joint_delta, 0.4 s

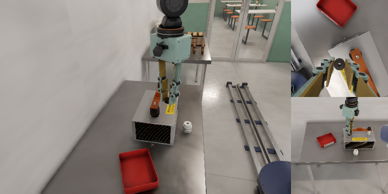R joints -18 42 88 0 50 -39, 840 269 219, 0 0 -100, 84 -54 0, 30. Torso joints 144. Camera 771 916 599, 21 -84 -51, -97 -22 -3

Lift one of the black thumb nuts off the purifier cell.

R500514512501474870489
